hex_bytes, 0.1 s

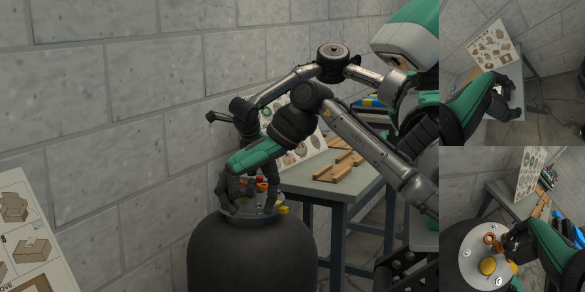R 80 453 1442, 1 100 0, 35 0 94, 20, tips 15 29 124, 24 63 126, 6 64 125, -10 42 56, -22 42 51. L 45 336 847, 1 100 1, 98 -1 -18, 44, tips 15 -17 125, 24 -76 125, 6 -77 125, -10 -40 66, -22 -39 60. Base. Camera 567, -1 26 97, 100 3 0

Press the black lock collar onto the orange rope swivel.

808804805800800800F0B8008008008008008008008008008008008008008008008008008008008008008A4800800800800800800800800800800800800800800800800800800
